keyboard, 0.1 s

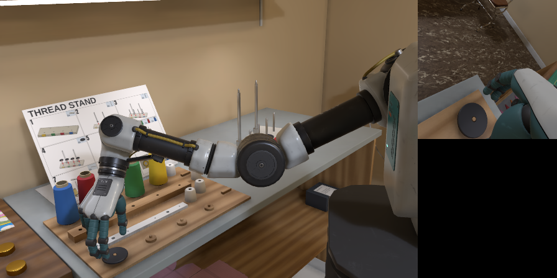R -228 468 683, 0 100 0, -28 0 -96, 70, tips 15 4 125, 24 89 126, 6 90 126, -10 40 66, -21 39 60. Base. Camera 523, -2 34 94, 100 5 0

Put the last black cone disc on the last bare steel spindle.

> f8
